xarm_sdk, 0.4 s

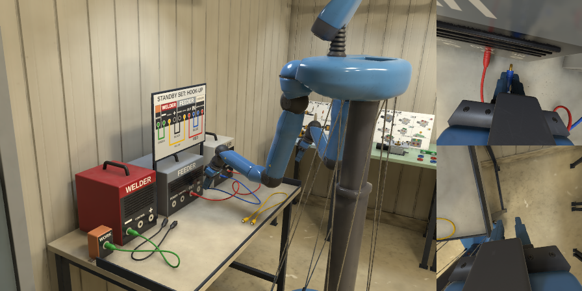R 407 -399 982, 33 9 -94, 26 -97 0, 26. L 568 227 928, 39 11 -92, 25 -97 -1, 13. Base. Camera -758 1526 1713, 66 -69 -29, -72 -70 3
right.set_servo_cartesian([407.2, -398.6, 982.1, 179.9, -20.2, 15.1])
right.set_gripper_position(240)
left.set_servo_cartesian([567.7, 227.4, 928.3, -179.5, -23.6, 14.2])
left.set_gripper_position(122)
base.move(0.0, 0.0, 0.0)

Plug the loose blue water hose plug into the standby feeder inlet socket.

right.set_servo_cartesian([407.6, -398.8, 981.9, 180.0, -20.2, 15.1])
left.set_servo_cartesian([584.9, 220.7, 905.4, -180.0, -23.2, 14.2])
left.set_gripper_position(4)
base.move(-0.1, 0.0, 0.0)
